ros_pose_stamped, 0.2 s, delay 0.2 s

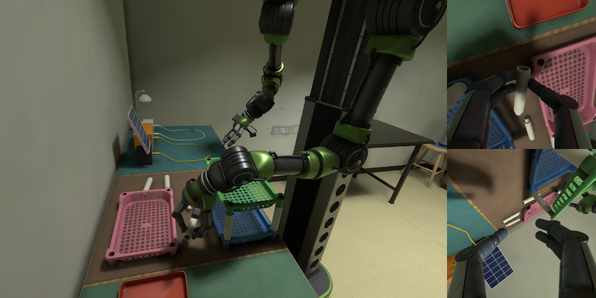R 285 -195 161, 78 23 -58, 12 86 50, 45, tips 0 -32 145, 12 31 147, -12 31 147. L 572 116 71, 20 -4 -98, 79 -59 18, 14, tips 0 17 144, 12 -14 146, -12 -15 146. Base. Camera 752 547 538, -48 -77 -42, -87 50 7
right_pose: {position: {x: 0.2846, y: -0.1952, z: 0.1608}, orientation: {x: 0.166, y: 0.872, z: 0.211, w: 0.408}}
right_gripper: {position: 0.0454}
right_thumb: {thumb_x: 0.0000, thumb_y: -0.0319, thumb_z: 0.1453}
right_index: {index_x: 0.0115, index_y: 0.0308, index_z: 0.1465}
right_middle: {middle_x: -0.0115, middle_y: 0.0305, middle_z: 0.1466}
left_pose: {position: {x: 0.5719, y: 0.1164, z: 0.0712}, orientation: {x: 0.888, y: 0.449, z: 0.078, w: 0.063}}
left_gripper: {position: 0.0140}
left_thumb: {thumb_x: 0.0000, thumb_y: 0.0167, thumb_z: 0.1439}
left_index: {index_x: 0.0115, index_y: -0.0143, index_z: 0.1462}
left_middle: {middle_x: -0.0115, middle_y: -0.0146, middle_z: 0.1460}
base: {forward: 0.0000, left: 0.0000, turn_left: 0.000}

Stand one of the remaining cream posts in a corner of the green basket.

right_pose: {position: {x: 0.2847, y: -0.1953, z: 0.1607}, orientation: {x: 0.166, y: 0.872, z: 0.211, w: 0.408}}
right_gripper: {position: 0.0459}
right_thumb: {thumb_x: 0.0000, thumb_y: -0.0316, thumb_z: 0.1454}
right_index: {index_x: 0.0115, index_y: 0.0313, index_z: 0.1466}
right_middle: {middle_x: -0.0115, middle_y: 0.0306, middle_z: 0.1471}
left_pose: {position: {x: 0.5832, y: 0.1175, z: 0.1175}, orientation: {x: 0.913, y: 0.337, z: 0.205, w: 0.108}}
left_gripper: {position: 0.0003}
left_thumb: {thumb_x: 0.0000, thumb_y: -0.0063, thumb_z: 0.1329}
left_index: {index_x: 0.0115, index_y: 0.0046, index_z: 0.1377}
left_middle: {middle_x: -0.0115, middle_y: 0.0042, middle_z: 0.1374}
base: {forward: 0.0001, left: 0.0000, turn_left: 0.000}
